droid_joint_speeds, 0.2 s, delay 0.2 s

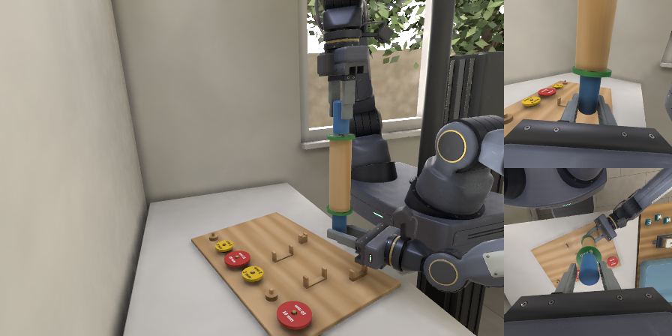R joints -61 38 -7 69 -8 90 58, 339 136 372, 0 -1 -100, 4 100 -1, 41. L joints 90 76 45 128 32 31 19, 341 132 100, 48 -88 0, -88 -48 0, 31. Torso joints 516. Base. Camera 669 693 438, -23 -94 -27, -97 25 -7

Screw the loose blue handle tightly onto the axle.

[0.29, 0.02, 0.49, -0.01, -0.25, 0.05, -2.06, 0.63, 0.00, 0.00, 0.00, 0.00, 0.00, 0.00, 0.00, 1.00, 0.000, 0.000, 0.000, 0.00]
